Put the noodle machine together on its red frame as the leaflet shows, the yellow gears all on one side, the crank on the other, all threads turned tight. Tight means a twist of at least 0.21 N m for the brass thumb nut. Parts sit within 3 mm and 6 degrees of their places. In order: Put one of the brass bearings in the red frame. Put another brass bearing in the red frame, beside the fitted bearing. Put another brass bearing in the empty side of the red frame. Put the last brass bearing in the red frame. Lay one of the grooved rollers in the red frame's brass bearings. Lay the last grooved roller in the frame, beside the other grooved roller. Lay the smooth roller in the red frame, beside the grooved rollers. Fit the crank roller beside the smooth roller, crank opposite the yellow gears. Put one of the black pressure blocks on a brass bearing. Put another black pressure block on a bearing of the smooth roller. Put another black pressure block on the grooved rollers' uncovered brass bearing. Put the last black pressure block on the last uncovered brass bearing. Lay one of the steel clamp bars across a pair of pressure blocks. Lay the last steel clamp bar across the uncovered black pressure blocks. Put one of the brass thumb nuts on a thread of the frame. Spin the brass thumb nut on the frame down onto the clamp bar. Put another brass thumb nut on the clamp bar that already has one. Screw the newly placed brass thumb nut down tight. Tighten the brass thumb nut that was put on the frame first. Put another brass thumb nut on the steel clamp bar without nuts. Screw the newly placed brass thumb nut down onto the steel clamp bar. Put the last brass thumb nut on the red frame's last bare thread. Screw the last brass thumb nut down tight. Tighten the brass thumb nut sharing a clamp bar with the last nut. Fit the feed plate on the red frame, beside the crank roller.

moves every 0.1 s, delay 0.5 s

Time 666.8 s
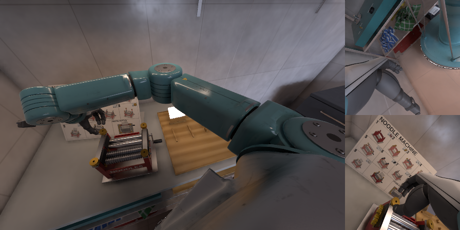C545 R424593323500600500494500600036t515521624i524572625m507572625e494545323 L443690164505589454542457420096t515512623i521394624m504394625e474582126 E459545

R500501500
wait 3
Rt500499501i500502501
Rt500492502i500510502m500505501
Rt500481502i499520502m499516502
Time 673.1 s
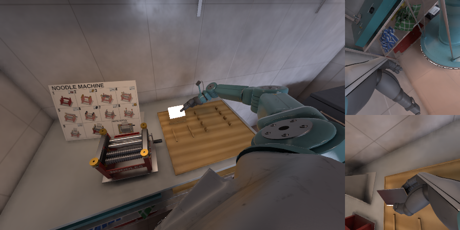C545 R511623380422528444481574564029t515525624i521568625m505569625e582564329 L443690164505589454542457421096t515512623i521394624m504394625e474582126 E459545

hold
Rt500503500i500495500m499495500
Rt500503500i500495500m499495500
Rt500503500i500495500m500495500
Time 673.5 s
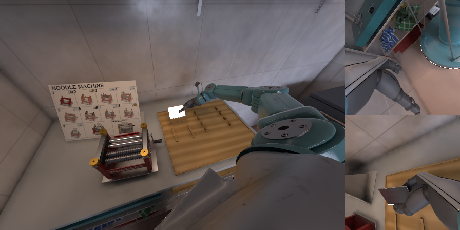C545 R509624378422528444481574564029t515525624i521568625m505569625e582564329 L443690164505589454542457420096t515512623i521394624m504394625e474582126 E459545

Rt500503500i500495500m500495500
Rt500503500i500495500m500495500
Rt500503500i500495500m500495500
Rt499504500i500494500m500495500
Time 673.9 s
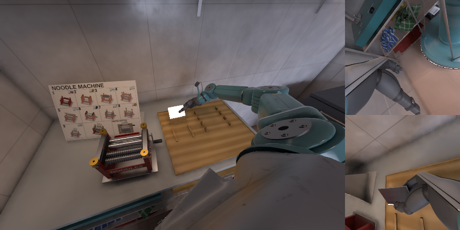C545 R509624378422528444481574564019t516529624i521563625m504563625e582564329 L443690164505589454542457420096t515512623i521394624m504394625e474582126 E459545

Rt499504500i500495500m500495500
Rt500504501m500496500
Rt500504500
Rt500501499i500498499
